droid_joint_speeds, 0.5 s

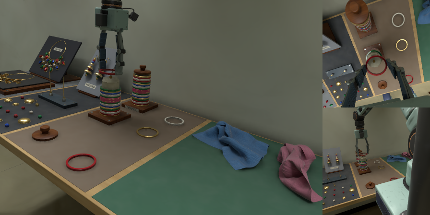R joints 8 41 28 81 -21 64 26, 592 91 186, -1 -2 -100, -4 -100 2, 70. Torso joints 375. Base. Camera 14 -524 355, 78 53 -34, 59 -80 9

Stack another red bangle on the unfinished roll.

[-0.04, 0.06, -0.01, -0.07, -0.01, 0.02, 0.01, 0.52, 0.000, 0.000, 0.000, 0.000]
